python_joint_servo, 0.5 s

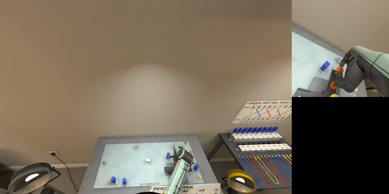R joints 32 5 90 18 -62 -30, 556 -214 148, 0 0 -100, 100 -10 0, 9, tips 22 36 129, 24 74 131, 8 54 76, -14 52 67. Torso joints 835. Base. Camera 117 6 1070, 80 5 -60, 7 -100 0
arm.servo_j([0.561, 0.089, 1.565, 0.309, -1.086, -0.526])
arm.gripper.move(0.009)
arm.move_thumb(0.022, 0.036, 0.129)
arm.move_index(0.024, 0.074, 0.131)
arm.move_middle(0.008, 0.054, 0.076)
arm.move_ring(-0.014, 0.052, 0.067)
torso.move(0.835)
base.move(0.000, 0.000, 0.000)

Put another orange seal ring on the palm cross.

arm.servo_j([0.460, 0.005, 1.665, -0.012, -1.026, 0.017])
arm.gripper.move(0.000)
arm.move_thumb(0.023, 0.039, 0.127)
arm.move_index(0.025, 0.070, 0.129)
